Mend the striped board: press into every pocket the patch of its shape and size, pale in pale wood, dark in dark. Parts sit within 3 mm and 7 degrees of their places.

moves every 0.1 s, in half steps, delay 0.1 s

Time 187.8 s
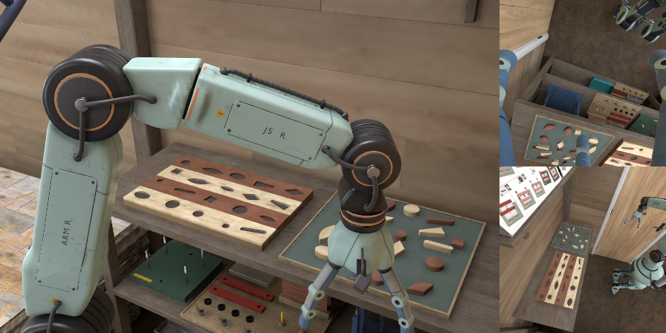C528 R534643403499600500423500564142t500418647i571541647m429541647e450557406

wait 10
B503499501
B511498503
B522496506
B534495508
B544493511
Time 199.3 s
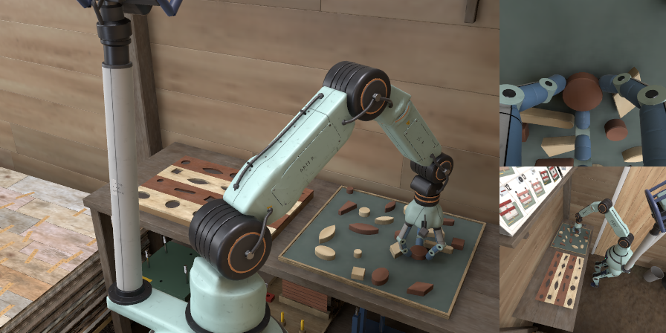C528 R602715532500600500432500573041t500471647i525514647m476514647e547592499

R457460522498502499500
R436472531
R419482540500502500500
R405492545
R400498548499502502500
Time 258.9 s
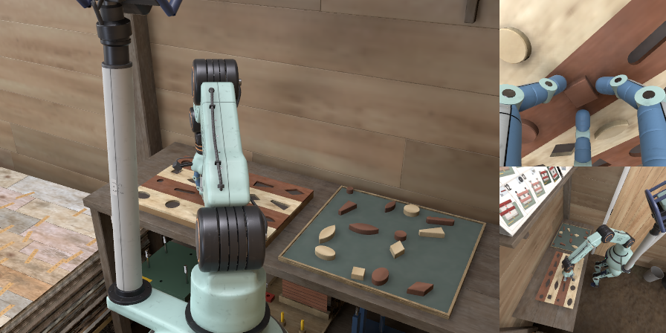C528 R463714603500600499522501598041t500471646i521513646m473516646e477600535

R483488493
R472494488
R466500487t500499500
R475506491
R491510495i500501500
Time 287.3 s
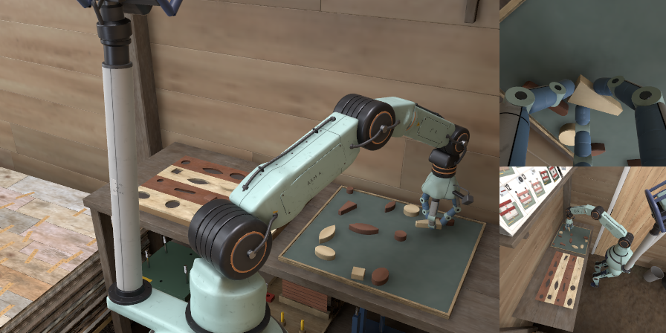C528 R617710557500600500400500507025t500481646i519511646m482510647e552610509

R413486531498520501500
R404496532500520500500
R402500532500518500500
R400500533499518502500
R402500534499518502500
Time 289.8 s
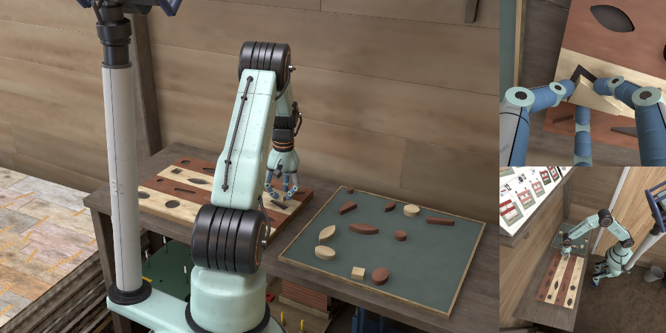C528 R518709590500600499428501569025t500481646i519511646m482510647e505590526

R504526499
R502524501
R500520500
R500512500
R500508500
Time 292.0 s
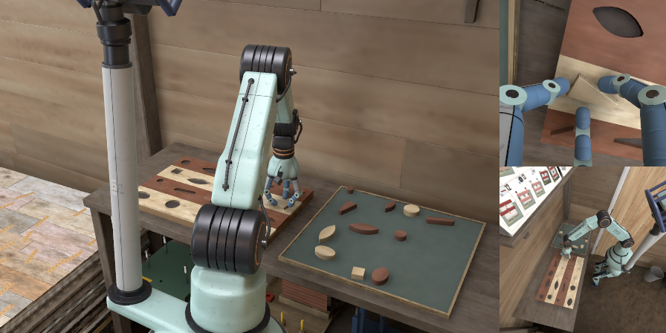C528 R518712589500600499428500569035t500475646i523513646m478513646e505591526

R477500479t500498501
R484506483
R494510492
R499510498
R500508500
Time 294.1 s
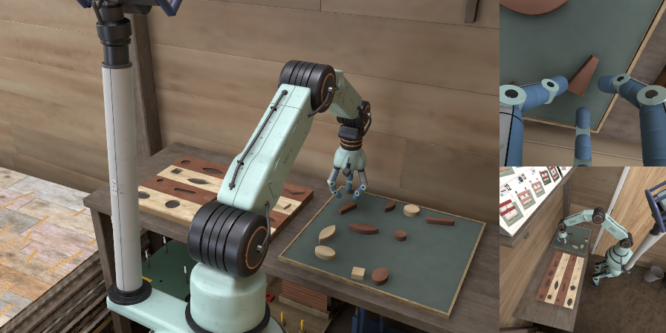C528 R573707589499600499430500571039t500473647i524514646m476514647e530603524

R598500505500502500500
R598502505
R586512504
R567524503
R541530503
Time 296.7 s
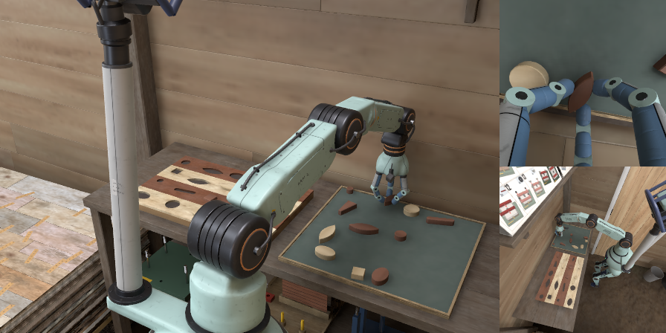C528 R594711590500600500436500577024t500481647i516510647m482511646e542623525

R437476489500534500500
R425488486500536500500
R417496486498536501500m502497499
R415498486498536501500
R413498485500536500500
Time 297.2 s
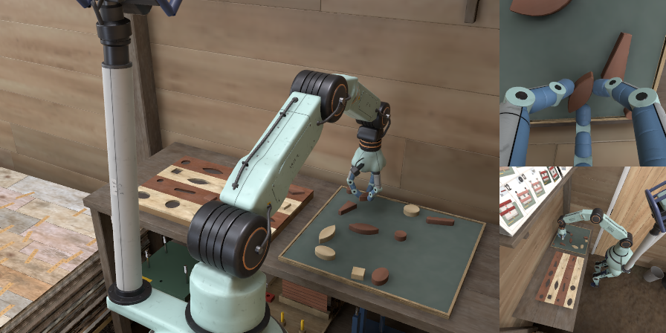C528 R573708586500600499465501594024t500481647i516510647m481511646e531603523

R413500485500536500500
R411500485499536502500
R414500488499536502500
R414500488499536502500i499496499m502497499
R413500485499536502500
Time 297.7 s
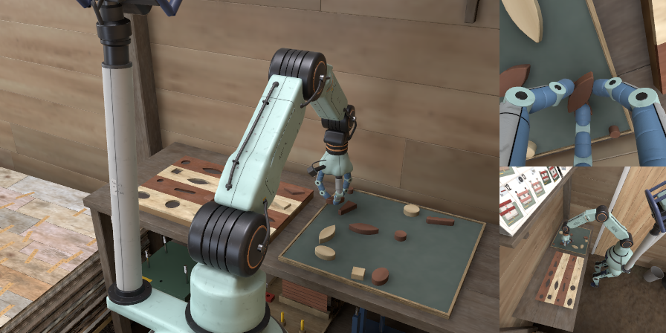C528 R550708582500600500498500600024t500481647i516510647m481511646e520591521

R415500486500536500500
R415500486500536500500
R415500486499536502500
R415500486499536502500
R415500486499536502500
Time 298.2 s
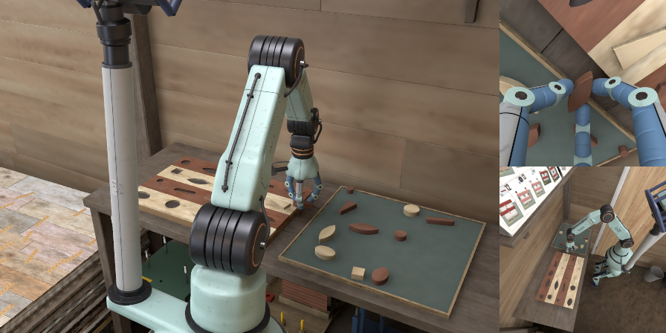C528 R526708578500600500532500595024t500480647i517509647m482511646e509584519

R413500485499536502500
R417498486500534500500
R435500489500530500500
R454500494499526502500
R478500496499516502500
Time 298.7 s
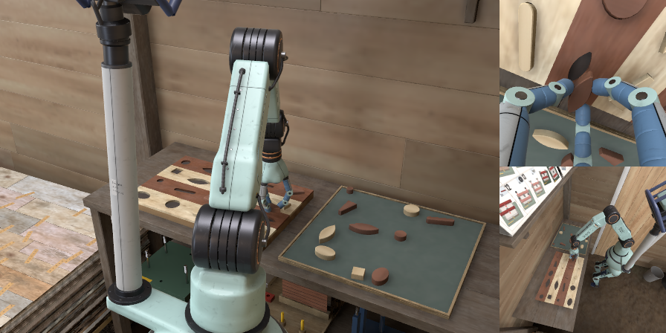C528 R507707575501600500559500581024t500480647i517509647m482511646e500580518

R494500498
hold
hold
R499514502499504502500
R498528501500506500500
R498530501500504500500
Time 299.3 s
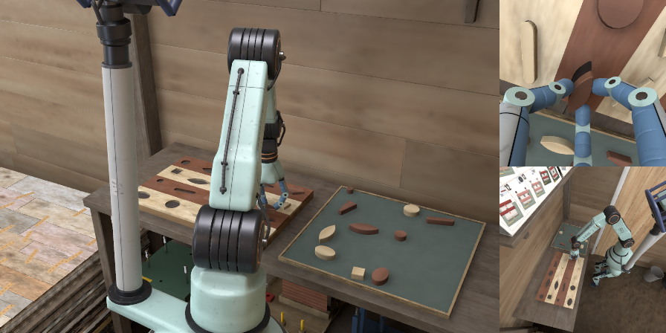C528 R506709575500600499562501578024t500480647i517509647m482511646e500581519

R498524499
R500518500
R502512501
R502508501
R500506500
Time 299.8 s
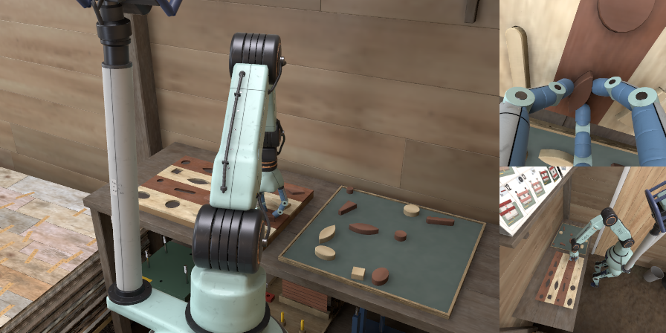C528 R506715575500600499563501578024t500480647i517509647m482511646e500584522

hold
hold
Rt500502499i499499499m501498499
Rt500499500i499500500m500499500
Rt500498500i502501500m498501500
Rt500496500i504502500m496502500
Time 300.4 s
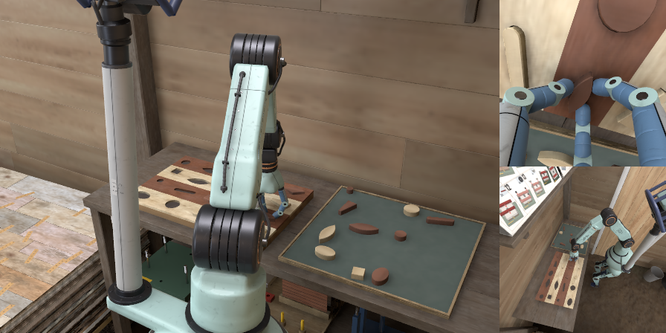C528 R506715575500600499563501578025t500480647i517510647m481511646e500584522

Rt500493500i507503500m494503500
Rt500493500i507504500m496502500
Rt500494500i506503500
hold
R500496500
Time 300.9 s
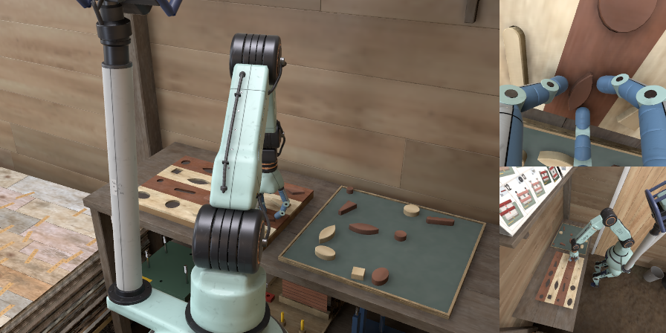C528 R506715575500600499563501578040t500472646i524514646m476514646e500584522

R500488500t500504499i496498499m504498499
R496484499i495497499
R487484501
R477490502t500500501i499500500m501499500
R467498501t500499501i502501501m498501501
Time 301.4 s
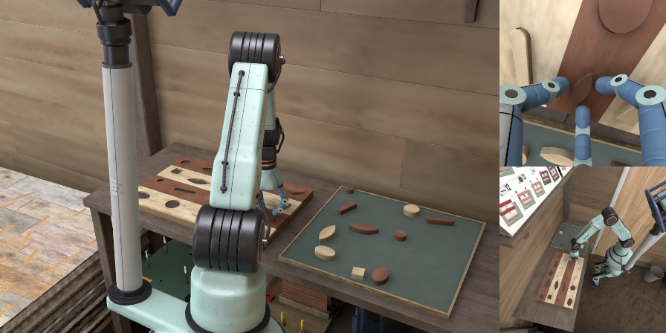C528 R504712575500600500563501578032t500475646i521512645m480512645e499582520

R469504500
R484508500t500499500i502501501m498501501
R494510500
R500508500
hold
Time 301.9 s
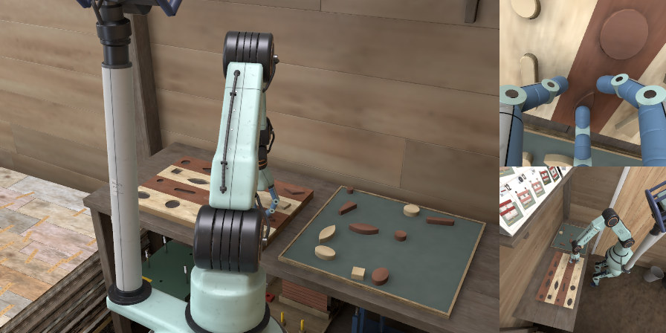C528 R499713575500600499563500578036t500473646i523513647m478513646e497583521

Rm499501501
Rm498501501
R500506500
Rm498501502
R502498501t500492500i507504500m490506502
R508484500m488507502
R526474503500498500500m488507501
R551472503500496500500m497502500
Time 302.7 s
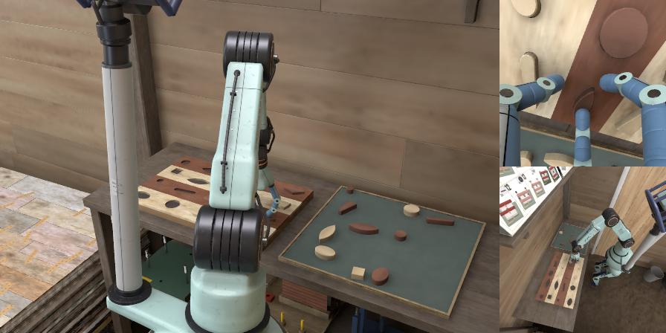C528 R500711575500600499563500578052t500466646i528516647m469518647e498581520

R575480506500494500500i501501500m502499499
R595488509502494501500
R608494508502492499500
R610498508501492498500
R606500507501494498500
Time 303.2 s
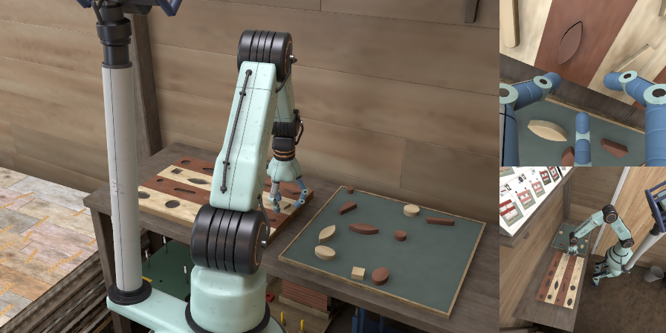C528 R524707577500600501558500582054t500465646i530517647m469518646e509583518

R610500507501494498500
R610500507501494498500
R610500508501494498500
R608500508501494498500
R608500508501492498500
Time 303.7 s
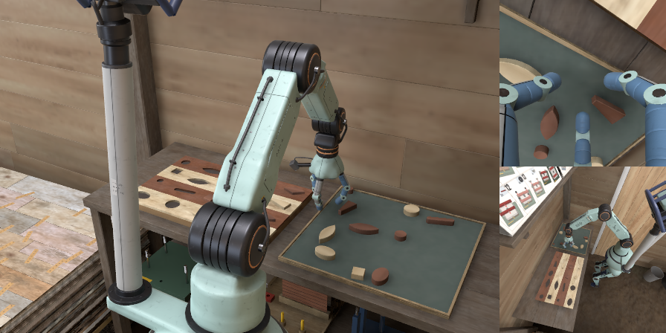C528 R553707579500600501553499585054t500465646i530517647m469518646e523591519

R608502508502492499500
R608500508503494497500
R610500507501494496500
R608500506501494498500
R610502508501494498500
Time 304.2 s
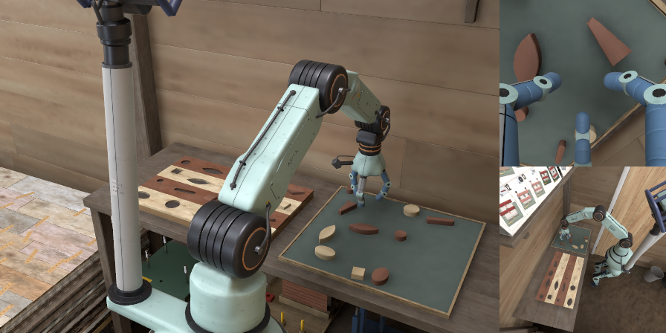C528 R583707581501600502547498588054t500465646i530517647m469518646e537605520

R608500508501494498500
R597506507502494499500
R579518507502494499500
R557528505501494498500
R534532503501496498500
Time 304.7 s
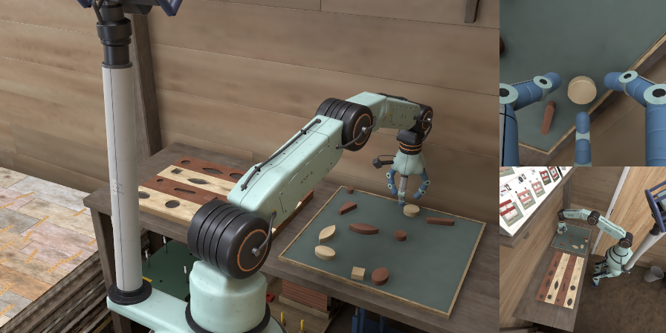C528 R608710583501600502542498591054t500465646i530517647m469518646e549630521

R518534503
R506532502
R501528502501498498500
R499520502
R499514502
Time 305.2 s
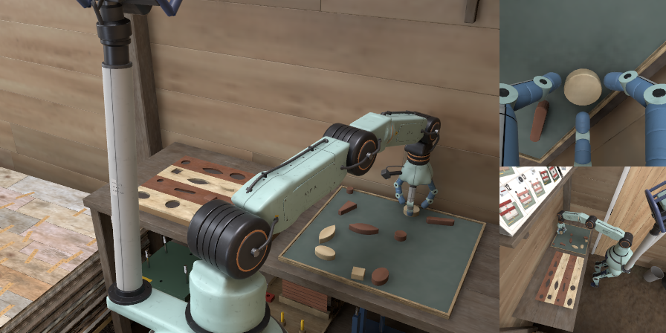C528 R611718583502600502540497592054t500465646i530517647m469518646e551638521

R500506500
hold
hold
hold
Rt500510500i496497500m509495500
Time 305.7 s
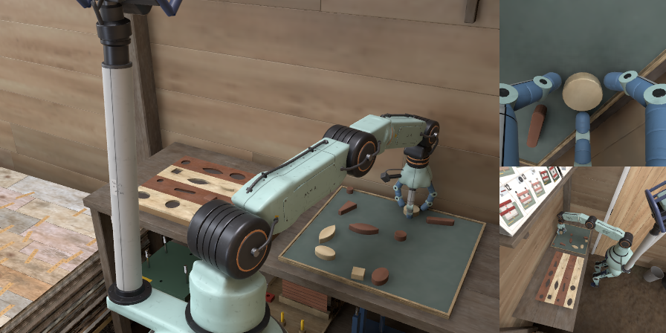C528 R611719583502600502540497592054t500465646i530517647m469518646e551638521

hold
Rt500505500i496498500m504497500
Ri499500500
Rt500503499i495497498m504497498
hold
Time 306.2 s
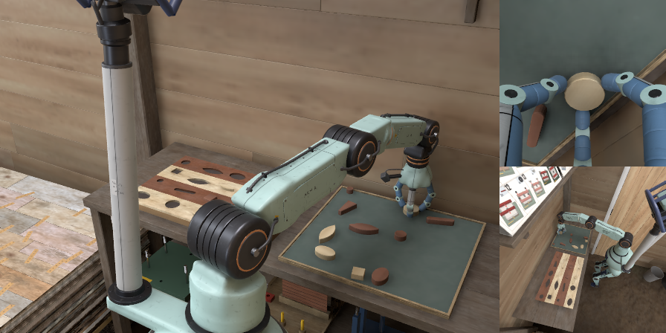C528 R611719583502600502540497592042t500472647i527515647m475514647e551638521

R500492500t500504499m505498499
R500474500i496498499
R489462501
R475456502
R451460504
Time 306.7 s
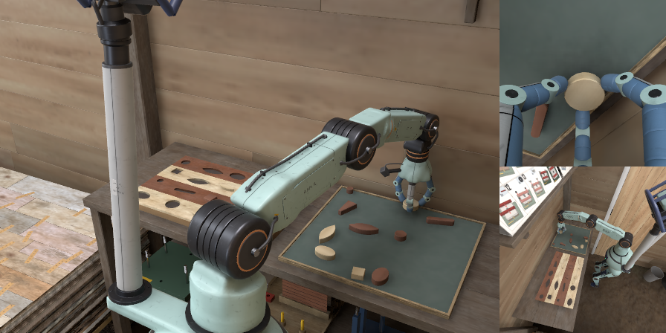C528 R609712584502600503540497592041t500473647i527515646m476514647e549629521

R428470506
R409480509
R396490510
R392498509
R388500507
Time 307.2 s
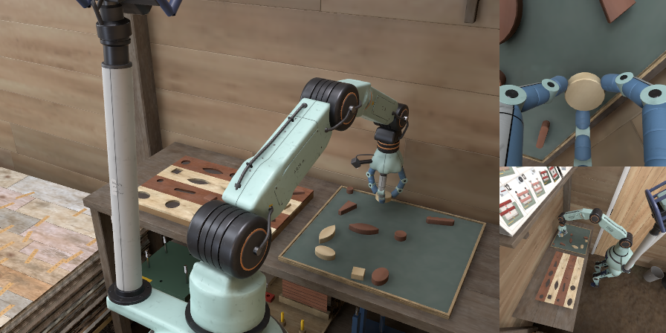C528 R585708586502600503540497592041t500473647i526515646m476514647e536606522

R386500509
R388500509
R388500509499502502500
R390500508
R392500509
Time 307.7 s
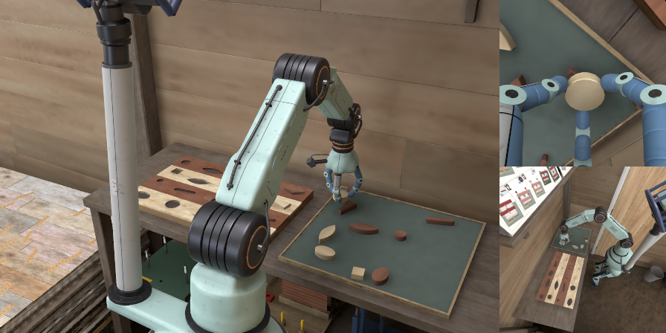C528 R554708588502600503541497591041t500473647i526515646m476514647e521594523

R390498510
R390500510
R388500509
R390500508
R390500510
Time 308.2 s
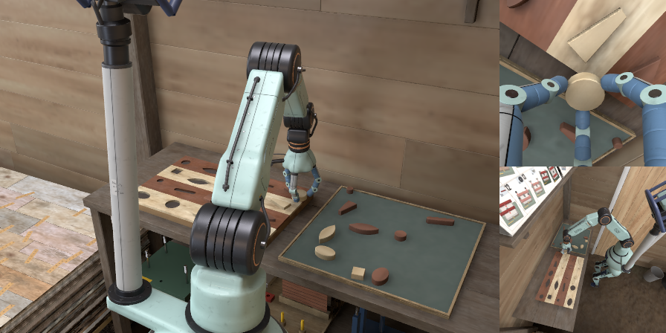C528 R524707590502600502541497591041t500473647i526515646m476514647e507589524

R392500509
R390500508
R388500507
R388500509
R388500509
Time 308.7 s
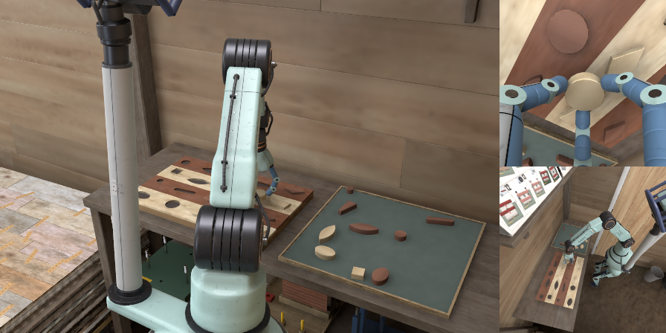C528 R494708593503600502541497591041t500473647i526515646m476514647e493587526

R390500510
R390500510
R388500509
R388500509
R388500507
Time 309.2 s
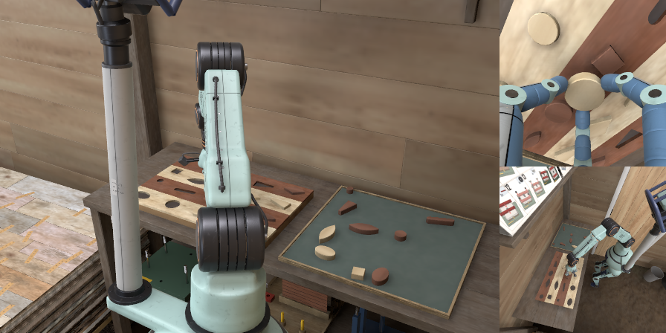C528 R464707595503600502541497591041t500473647i526515646m476514647e478590528

R388500507i497497499m505497498
R390500508
R405500508
R426500505
R455500505
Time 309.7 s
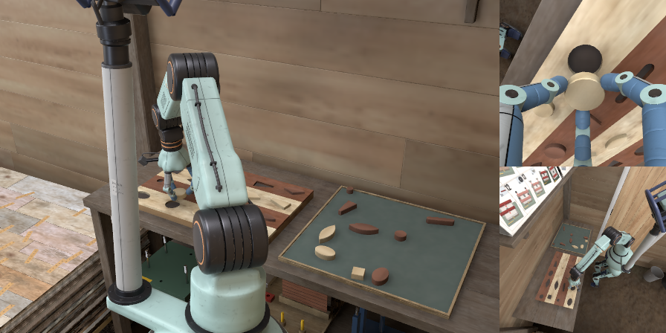C528 R437707597503600502541497591041t500473647i527514646m476514646e464596530

R483500502
hold
R500500500
hold
R500506500
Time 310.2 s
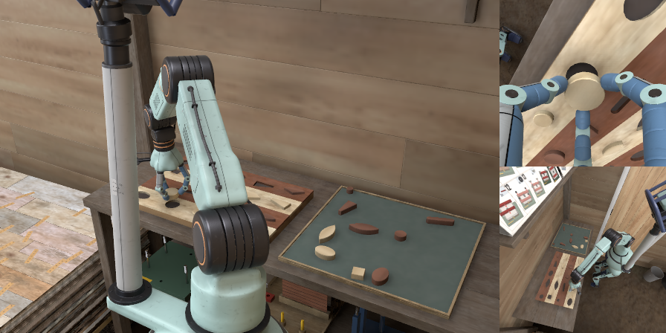C528 R435708598502600502541497591041t500473647i527514646m476514646e463597530

R502518499
R503528497
R501528498
R501522498
R500516500
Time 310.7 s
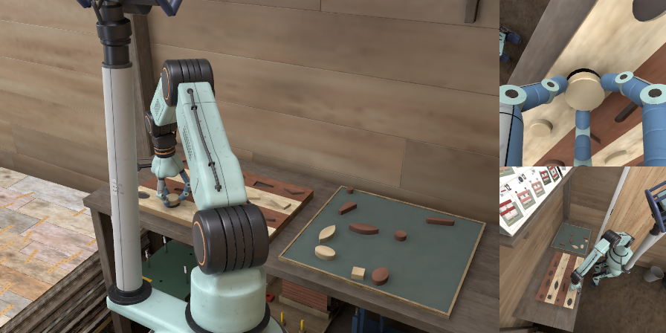C528 R435713597502600502541497591041t500473647i527514646m476514646e463599532

R500510500
R500506500
R500504500
hold
hold
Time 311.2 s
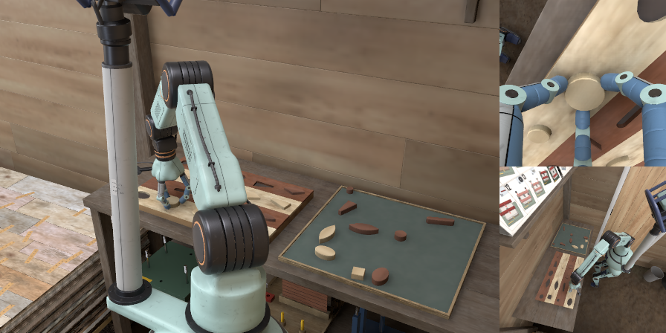C528 R435715597502600502541497591041t500473647i527514646m476514646e462600532

Rt500503499i497499499m503498499
Rt500501500i499500500m501499500
Rt500499500i501500500m499501500
Rt500496500i503501500m497502500
Rt500494500i505502500m496502500
Rt500493500i504503500m496502500
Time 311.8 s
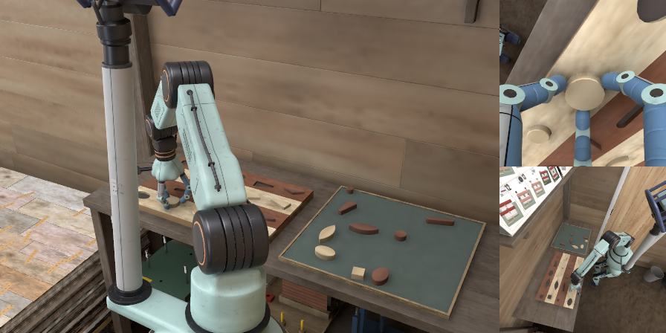C528 R435715597502600503541497591047t500470647i530516647m473516647e462600532

Rt500494500i500501500
Rt500495500
hold
R500492500
R498484499
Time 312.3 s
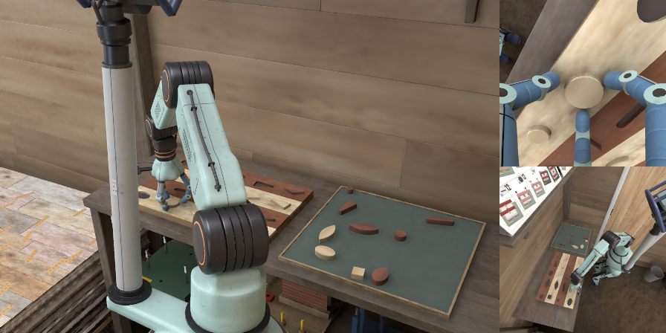C528 R435714597502600502541497591054t500463646i530517647m471517647e463600532

R490482499t500502500
R480486499
R465494499t500502500
R457502497
R469510498
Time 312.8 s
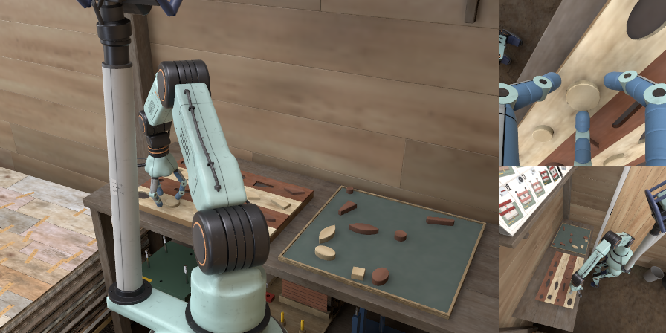C528 R428712597502600503541497591053t500465646i530517647m471517647e459600531

R485512500
R498510499
R500508500
hold
hold
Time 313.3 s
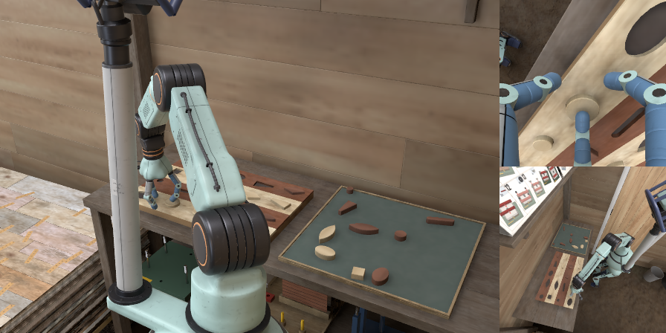C528 R427713597503600503541496591053t500465646i530517647m471516646e458602531

R504492499500502500500t500505500i495498500m503499501
R515478498499508502500
R540470498499516502500t500505500m504498500
R567474497499526502500t500501500
R590482497499530502500t500503499i495497498m505497498
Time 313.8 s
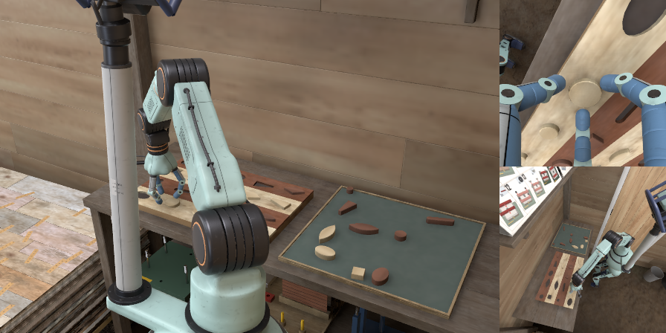C528 R435708596502600502551497586043t500471646i525515647m474515647e463596530

R606490497499530502500t500501499i498499499m502499499
R613496497500530500500t500503499i496498499m503498499
R615500495498530499500t500502500i498499500
R615500497500530500500m502499500
R615500497500530500500t500498501i502501501m498501501
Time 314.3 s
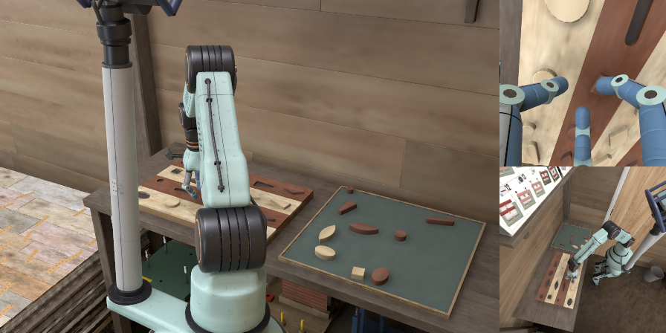C528 R464707595501600502573498568035t500474646i521513645m478513645e479590528

R611500496500530500500t500501500i498498500m502499500
R611500496498530499500t500499501i502501501m499501501
R611500496498530499500
R613500497500530500500
R613500495500528500500
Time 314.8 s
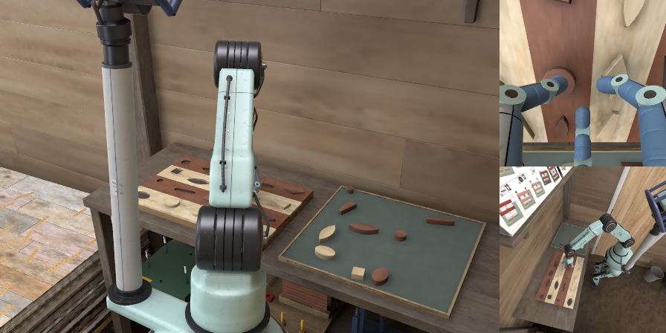C528 R495707594501600501589499545038t500473647i523513646m477513646e494589527

R615500495500530500500
R611500496500530500500
R613500497500530500500
R613500497498530499500
R613500497498530499500
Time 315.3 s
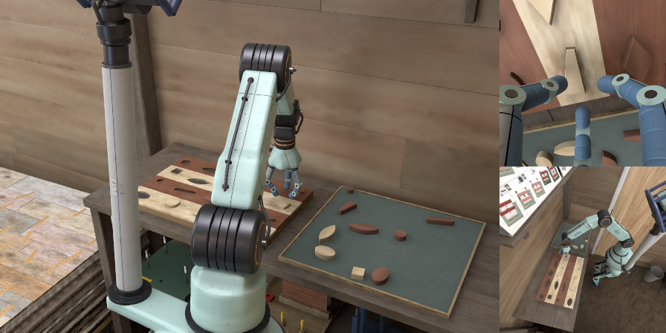C528 R526707593500600500598500518038t500473647i523513647m477514647e508592526

R611500496500530500500
R613500497501530498500
R613500495501528498500
R609502496500528500500
R596512497498530499500
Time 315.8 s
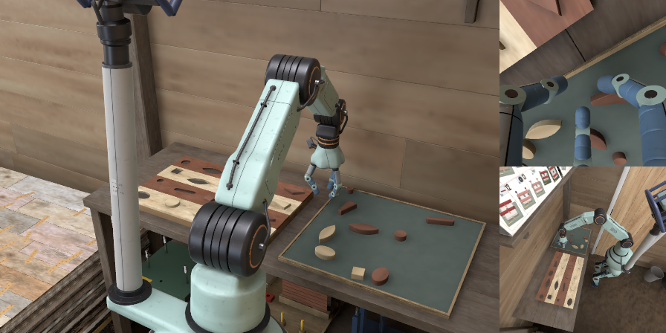C528 R556707592500600500600500490038t500473647i523513647m477514647e523599526

R571522498498526499500
R546530500501520498500
R525532498501514498500
R508532500
R502532501500502500500
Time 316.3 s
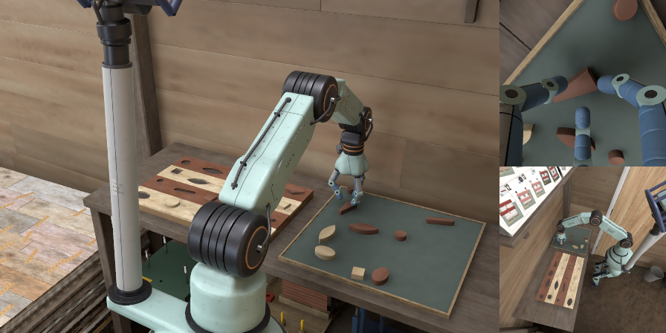C528 R567715592500600499597500474038t500473647i523513647m477514647e530609528

R499524502
R500518500
hold
hold
R500500500
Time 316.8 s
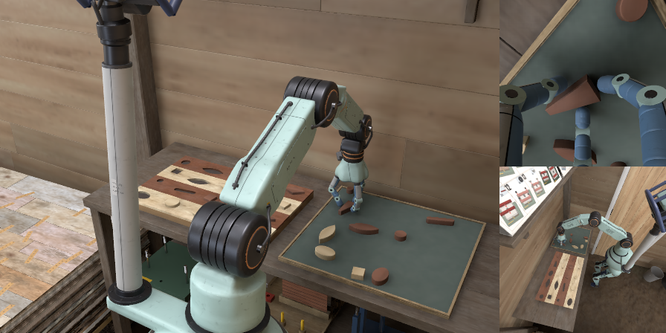C528 R567719592500600499596500474038t500473647i523513647m477514647e530611528

hold
Rt500505500i496498500m504497500
hold
Rt500506500i496497500m504497500
Rt500505500i496497500m504497500
Rt500505500i496497500m504498500
Rt500502499i499499499m502499499
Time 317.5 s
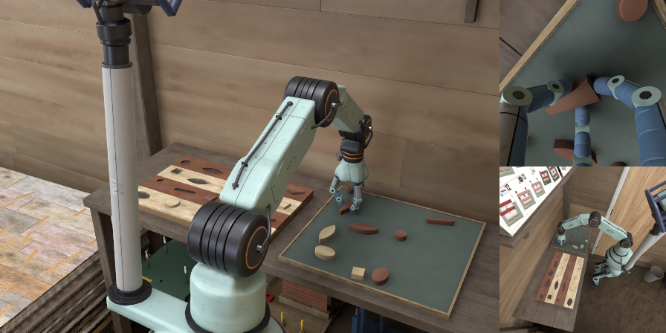C528 R567719592500600499596500474027t500479647i519511647m481511647e530611528

Rt500504498i496498498m505497498
hold
R500498500m504497498
R500482500
R498466499
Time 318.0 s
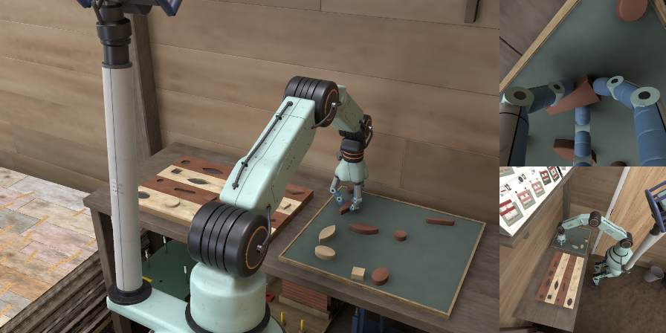C528 R568717592500600499596500474026t500480647i519511647m482511647e530610528

R493458502500490500500
R483460508500480500500
R474468514500472500500
R464478517500464500500
R457488520500462500500
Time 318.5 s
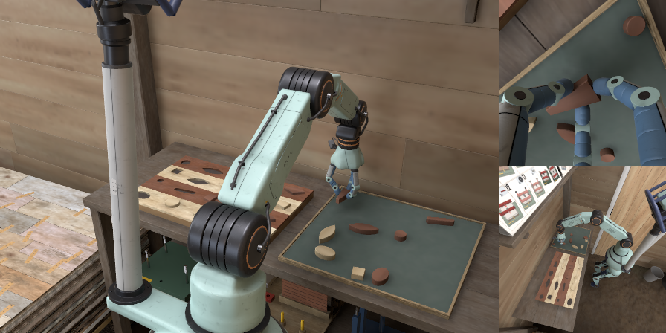C528 R562708594500600499600500494026t500480647i519511647m482511647e526604527

R453496523500462500500
R450500524500462500500
R450500524500462500500
R453500523500462500500
R453500523500462500500
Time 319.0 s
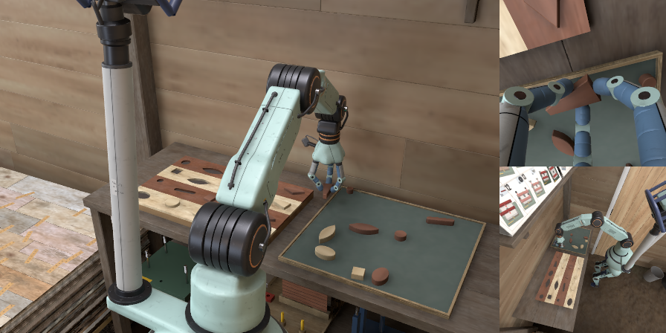C528 R549707601500600499596500530026t500480647i519511647m482511647e519604530

R450500524499462502500
R450500524499462502500
R450500524500462500500
R453500523500462500500
R453500523500464500500
